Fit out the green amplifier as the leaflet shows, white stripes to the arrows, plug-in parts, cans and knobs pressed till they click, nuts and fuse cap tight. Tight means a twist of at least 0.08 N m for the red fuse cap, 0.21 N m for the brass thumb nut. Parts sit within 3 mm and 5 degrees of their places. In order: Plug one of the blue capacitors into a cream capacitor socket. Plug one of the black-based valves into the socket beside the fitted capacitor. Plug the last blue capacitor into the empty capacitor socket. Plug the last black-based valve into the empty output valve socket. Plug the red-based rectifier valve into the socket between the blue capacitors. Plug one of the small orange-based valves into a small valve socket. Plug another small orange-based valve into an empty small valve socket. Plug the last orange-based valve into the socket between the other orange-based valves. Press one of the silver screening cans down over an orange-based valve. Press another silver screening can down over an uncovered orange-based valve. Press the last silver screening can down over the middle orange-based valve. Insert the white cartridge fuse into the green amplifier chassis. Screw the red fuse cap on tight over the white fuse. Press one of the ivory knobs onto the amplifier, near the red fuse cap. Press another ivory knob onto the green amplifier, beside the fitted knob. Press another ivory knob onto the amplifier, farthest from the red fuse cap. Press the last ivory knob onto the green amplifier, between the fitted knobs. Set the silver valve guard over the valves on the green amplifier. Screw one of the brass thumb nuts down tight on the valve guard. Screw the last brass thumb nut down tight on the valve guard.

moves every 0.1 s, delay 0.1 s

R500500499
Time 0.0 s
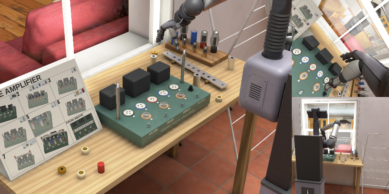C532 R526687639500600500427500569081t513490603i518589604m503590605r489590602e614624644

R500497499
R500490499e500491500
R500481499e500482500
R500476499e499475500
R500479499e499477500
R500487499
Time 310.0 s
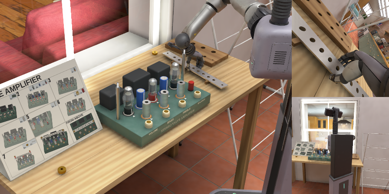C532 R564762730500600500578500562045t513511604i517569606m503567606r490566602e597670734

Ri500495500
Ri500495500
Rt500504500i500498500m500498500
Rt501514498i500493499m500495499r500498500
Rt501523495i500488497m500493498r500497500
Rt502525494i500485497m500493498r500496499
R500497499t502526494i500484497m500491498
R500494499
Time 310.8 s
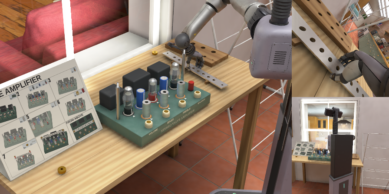C532 R564762730500600500578500562039t513514604i518565605m503565605r490565602e597670734

R500486499r500497500e513501505
R501473499t501526493e520501507
R501461499
R501449499500500501500
R500444499
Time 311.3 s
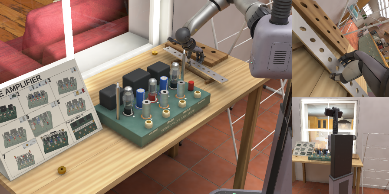C532 R564751730500600500578500562039t513514604i518565606m503565605r490565602e605670737

R498442498
R492442494500501500500
R483442489500502499500e491476495
R471441481500504499500e471453485
R459441473501506499500e454431470
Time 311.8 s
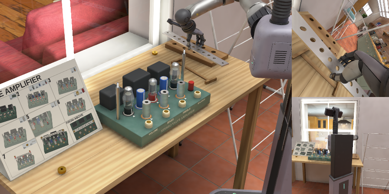C532 R560728727500600500579500561039t513514604i518565606m503565605r490565602e608664737

R451441465501508500500e447424456
R448441459500509500500e447425442
R450442455500510501500e452436435
R453443453500509501500e459448432
R458451451500509501500e463467439
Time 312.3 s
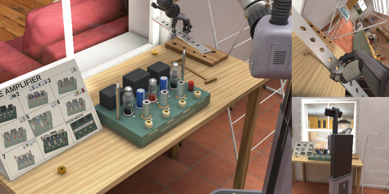C532 R540705712500600500586499550039t513514604i518565606m503565605r490565602e587636715

R462464449500509501500e466484448
R467480448499509500500e467498457
R471494447499509500500
R475502446499509500500
R480506444500509500500
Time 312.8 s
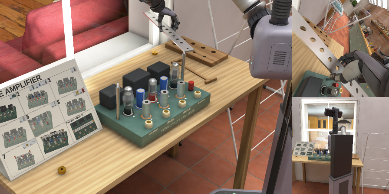C532 R526696694500600500592500540039t513514604i518565606m503565605r490565602e576633699

R486506446500508501500
R491506452500507501500
R495505464500505501500
R498503476500504500500
R500501487
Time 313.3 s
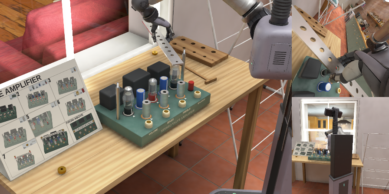C532 R521699675500600500595500530039t513514604i518565606m503565605r490565602e567637687

hold
hold
hold
R501498499t500526493i499484496m501492498r500496499
hold
